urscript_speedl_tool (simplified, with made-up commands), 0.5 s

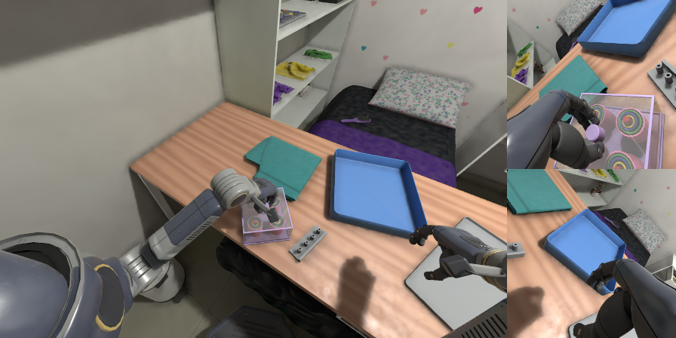R 391 475 148, 0 100 -1, 20 1 98, 60, tips 15 9 124, 24 84 125, 6 84 125, -10 40 66, -21 39 60. L 36 559 332, 1 100 1, -66 1 -75, 23, tips 15 -27 124, 24 -66 126, 6 -64 125, -10 -43 56, -22 -42 51. Base. Head 12 49. Camera 665, 0 75 66, 100 0 0

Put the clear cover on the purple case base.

right: speedl(in_tool([0.000, 0.000, 0.000, 0.00, 0.00, 0.00]), a=5)
right: rq_move(96)
right: set_thumb([0.000, 0.000, 0.000])
right: set_index([0.000, 0.000, 0.000])
right: set_middle([0.000, 0.000, 0.000])
right: set_ring([0.000, 0.000, 0.000])
right: set_little([0.000, 0.000, 0.000])
left: speedl(in_tool([0.000, 0.000, -0.018, 0.00, 0.00, 0.00]), a=5)
left: rq_move(107)
left: set_thumb([0.000, 0.031, 0.000])
left: set_index([0.000, -0.021, 0.000])
left: set_middle([0.002, -0.025, 0.000])
left: set_ring([0.000, 0.004, 0.015])
left: set_little([0.001, 0.006, 0.011])
set_base([0.000, 0.000, 0.000])
set_head([0.00, 0.00])
